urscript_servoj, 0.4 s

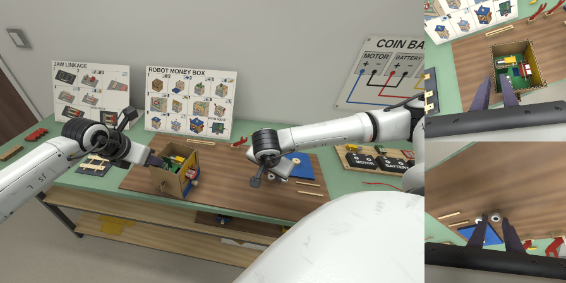R joints 57 82 -83 123 -133 89 -52, 343 -491 41, 8 -49 -87, 99 17 0, 35. L joints 76 -2 -80 60 -107 57 -1, 581 -174 121, 27 -51 -82, -88 -47 0, 24. Torso joints 379. Base. Head -39 40. Camera 136 -53 558, 60 -48 -64, -63 -78 0
servoj([0.9924, 1.4260, -1.4561, 2.1400, -2.3250, 1.5491, -0.9003]) # right
rq_move(185) # right
servoj([1.3186, -0.0371, -1.3966, 1.0549, -1.8666, 0.9935, -0.0231]) # left
rq_move(207) # left
set_torso([0.379])
set_base([0.000, 0.000, 0.0000])
set_head([-0.6757, 0.6996])

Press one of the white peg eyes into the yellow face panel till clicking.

rq_move(255) # right
rq_move(255) # left
set_base([0.000, 0.000, 0.0001])
